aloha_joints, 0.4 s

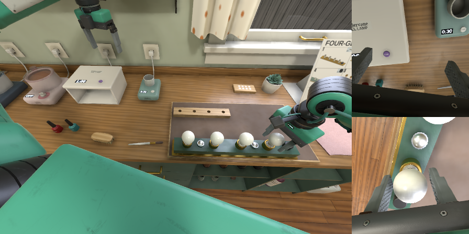R joints 83 57 -78 130 -90 97 -61, 437 -231 954, 1 0 -100, 73 69 0, 55. L joints 128 66 -112 93 106 -102 26, 555 468 1120, 0 0 -100, 0 -100 0, 110. Torso joints 581. Base. Camera 126 25 1365, 58 20 -79, 32 -95 0
[2.228, 1.146, -1.951, 1.618, 1.843, -1.782, 0.450, 1.00, 1.443, 0.993, -1.353, 2.266, -1.563, 1.700, -1.063, 0.50, 0.581, 0.000, 0.000, 0.000]

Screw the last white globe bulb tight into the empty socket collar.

[2.226, 1.147, -1.952, 1.620, 1.841, -1.779, 0.450, 1.00, 1.432, 0.993, -1.344, 2.269, -1.573, 1.705, -1.773, 0.34, 0.583, 0.000, 0.000, 0.000]
